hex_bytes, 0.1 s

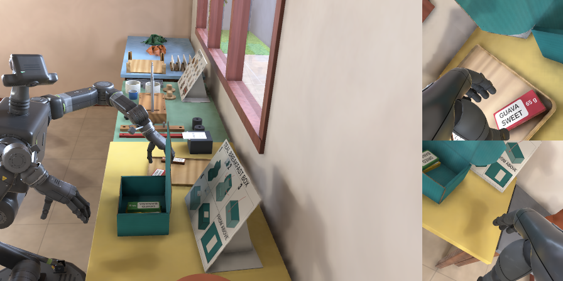R -368 730 987, 0 100 0, 99 0 14, 96, tips 15 -12 123, 21 106 124, 4 106 125, -13 107 122, -28 104 102. L -162 853 1569, 0 100 0, -97 0 25, 60, tips 15 -9 125, 21 -84 126, 4 -84 125, -13 -85 121, -28 -87 109. Base. Camera 925, 3 42 91, 100 -7 0

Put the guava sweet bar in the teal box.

80080080080080080000080080080080080080080080080080080080080080080080580889280080080067D8007E480080181180080080F80080080F800800800800800800800
